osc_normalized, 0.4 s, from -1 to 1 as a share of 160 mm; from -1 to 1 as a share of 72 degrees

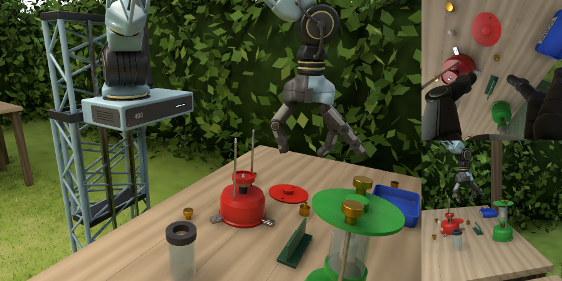R 680 10 189, 0 0 -100, 96 29 0, 65, tips 0 -45 176, 30 125 157, 0 44 178, -30 124 157. Camera 876 -686 426, -53 79 -31, 83 56 0

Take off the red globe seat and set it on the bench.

[-0.311, -0.222, 0.399, 0.000, 0.000, 0.000, 0.12, 0.000, 0.000, 0.000, 0.000, 0.000, 0.000, 0.000, 0.000, 0.000, 0.000, 0.000, 0.000]
